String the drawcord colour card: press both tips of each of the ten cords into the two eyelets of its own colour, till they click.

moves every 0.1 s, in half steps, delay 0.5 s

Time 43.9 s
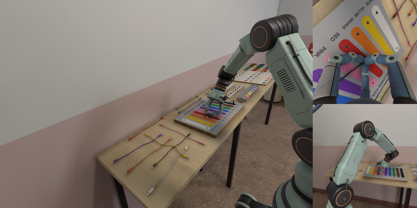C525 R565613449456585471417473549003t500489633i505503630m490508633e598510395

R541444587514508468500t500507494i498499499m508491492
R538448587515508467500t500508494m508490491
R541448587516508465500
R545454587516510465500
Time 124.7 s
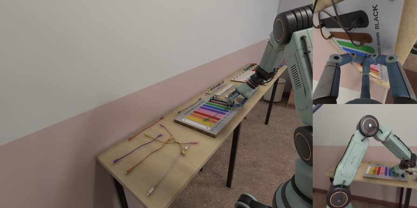C525 R600609466439577517501522403002t500489633i504503629m492508633e612506392

hold
hold
hold
hold
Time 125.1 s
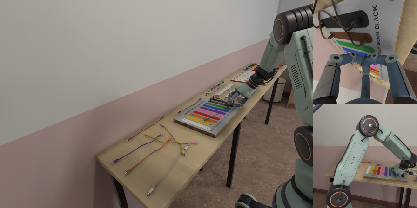C525 R600609466439577517501522403002t500489633i504503629m492508633e612506392

hold
hold
hold
hold
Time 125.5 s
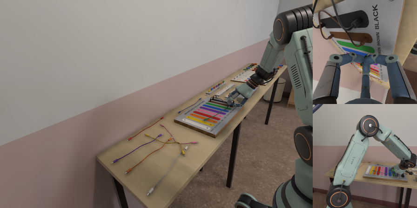C525 R600609466439577517501522403002t500489633i504503629m492508633e612506392

hold
hold
hold
hold
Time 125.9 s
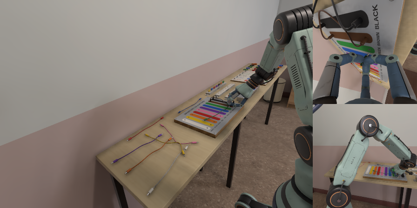C525 R600609466439577517501522403002t500489633i504503629m492508633e612506392

hold
hold
hold
hold
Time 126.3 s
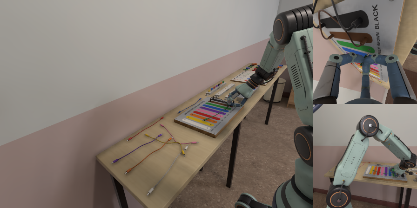C525 R600609466439577517501522403002t500489633i504503629m492508633e612506392

hold
hold
R498506499503500499500
R498514499
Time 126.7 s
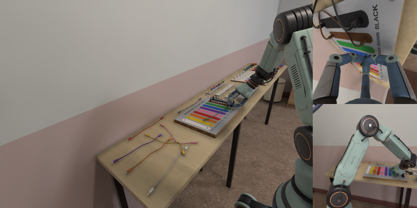C525 R600609466439577517501522403002t500489633i504503629m492508633e612506392

R498514499
R500510500
R500506500
R500502500501500498500
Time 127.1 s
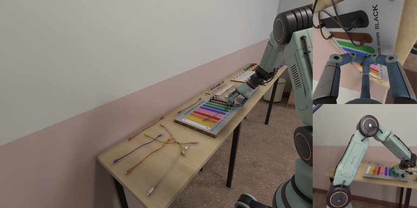C525 R600609466439577517501523403002t500489633i504503629m492508633e612506392

hold
hold
hold
hold
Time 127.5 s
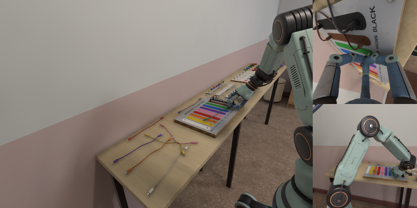C525 R600611466439577518501523403002t500489633i504503629m492508633e612507393

hold
hold
hold
hold
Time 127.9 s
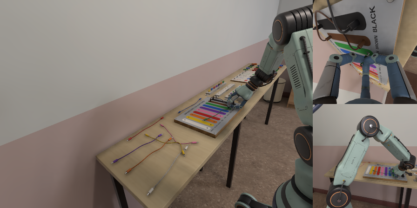C525 R600611465440578518502524403002t500489633i505503629m492508633e612506393

R500498500
R500496500
R498496503497500501500
R496500507494500501500
R496502507494500501500
R498502503
R500504500
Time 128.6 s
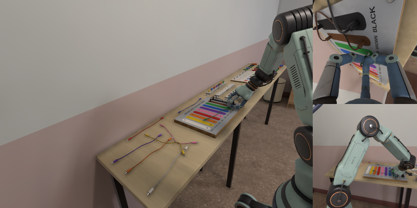C525 R600611465440578518502524403002t500489633i505503629m492508633e612506393

R500506500
hold
hold
hold
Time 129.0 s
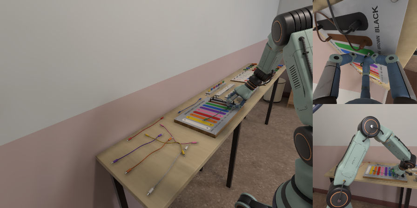C525 R599611466439578516501521402002t500489633i505503629m492508633e612507394

hold
hold
hold
hold
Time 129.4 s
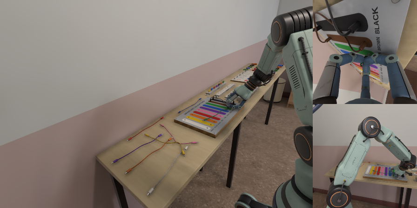C525 R599612467439578516501521402002t500489633i505503629m492508633e612508395

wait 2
R503500499
R507500497
R507500497
R507500497
R506502499
R504502501499500497500
R503502502499498494500t500507495i496498498m507492493
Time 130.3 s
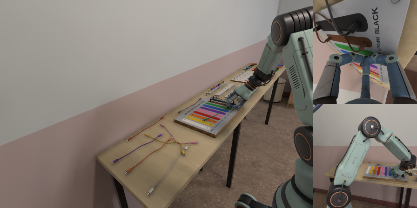C525 R599612466439578516501521402002t500489633i505503629m492508633e612508395

R502502501497498493500i496497498m508492493
R498504499496500492500t500508494i495497497m509491492
R498504496496500492500
R499504497497498493500
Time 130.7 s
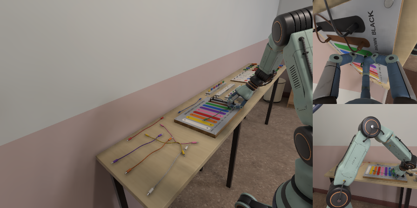C525 R601612466439578516501521402002t500489633i505503629m492508633e613507394

R500502500497498493500
R501502503497500493500
R501502503497500493500t500508495i496498498m508492493
Rt500507496i497498499m507492494
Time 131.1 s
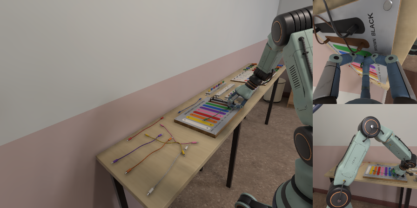C525 R601612466443581513503518402002t500489633i504502629m492508634e612507394

R500502500498498496500t500508495i496498498m508492493
Ri495497497m509491492
R500504500499500497500t500509494i495497496m510491492
hold
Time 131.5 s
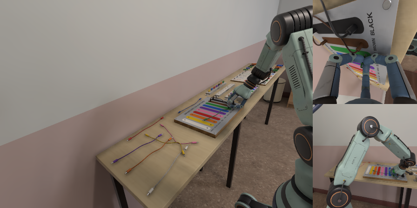C525 R601613466447584511504516401002t500489633i504502629m492508634e611507394

hold
hold
hold
hold
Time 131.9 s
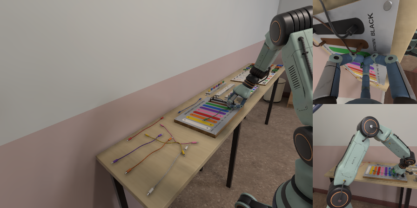C525 R601613466449585510506515401002t500489634i504502630m492508634e611507394

hold
hold
Rt500508494i496498497m509492492
Rt500503496i501501499m503495495
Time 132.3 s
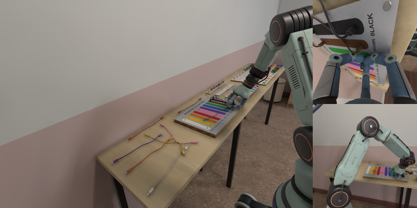C525 R601613466449586510506515401002t500489634i504502630m492508634e611507394

Rt500496498i508505502m496499498
R500500500t500493499i512507503m492501499
Rt500493500m491501500
hold
Ri505503502m497501500
Ri505503502
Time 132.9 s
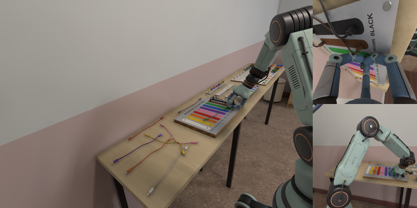C525 R601613466449586510506515401002t500489633i504502629m493509633e611507394

R498502499497498493500i505503502
R494500501498490474500i506503503m501500500
R492496504498484460500t500501500
R492492504498482453500i502501501
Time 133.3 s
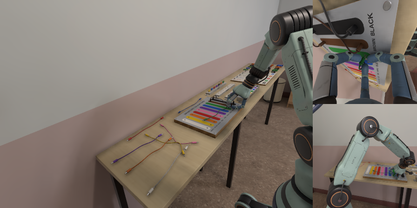C525 R601613466450586510506515401018t500482632i513507631m484509632e610507394

R492492504496482452500i498499499
R491494503496482452500
R493496503498484460500
R496496502500492478500
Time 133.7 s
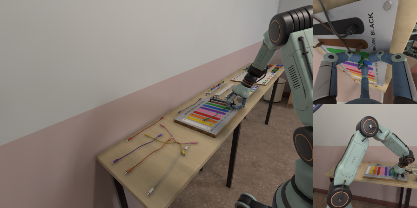C525 R601613466457590507510513401022t500481632i516510632m484510632e609507393

R499498502500498493500
R500500500
hold
R500502500
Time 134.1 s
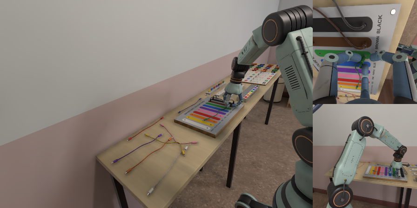C525 R600612466490600501526503403021t500482632i517510633m484509632e602506390

R495502504
R494504506
R497506505
R499506502
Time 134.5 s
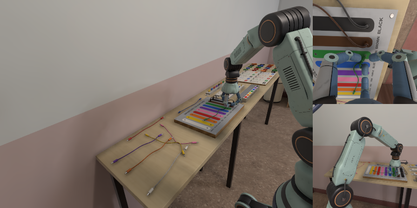C525 R600611467500600500530500404021t500482632i516510633m484509632e600506390

hold
hold
hold
hold
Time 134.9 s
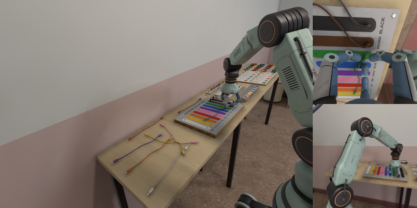C525 R599612467500600500530500404021t500482632i516510633m484509632e600507391

Rt500504500i496497500m504498500
hold
Rt500504500i496498500m504497500
Rt500504500i495498500m504497500
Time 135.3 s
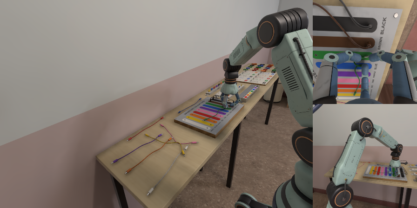C525 R599613467500600500530500404021t500482632i516510633m484509632e600507391

Rt500504500i495498500m504497500
Rt500504500i496497500m504498500
Rt500504500i496497500m504498500
Rt500504500i496497500m504498500
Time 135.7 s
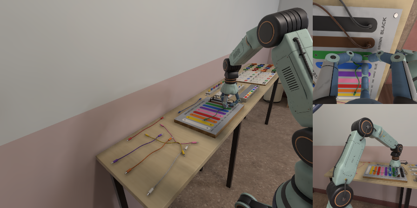C525 R599613467500600500530500404014t500485632i513507633m487508632e600507391

Rt500505500i496498500m504497500
Rt500501499i498499498m502499499
Rt500503498i495497497m504498497
Rm504497497
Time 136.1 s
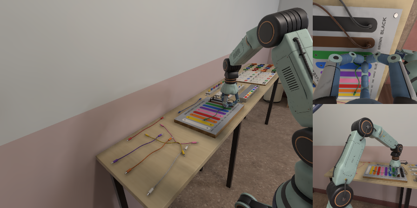C525 R599613467500600500530500404004t500490632i509505633m491505632e600507391

hold
R502502497
R505502496
R505500496
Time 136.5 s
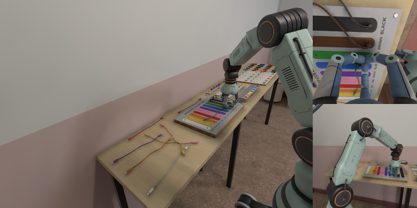C525 R599613467500600500530500404000t500492633i507504634m493504634e600507391

R505500496
hold
R501502498
R500504500
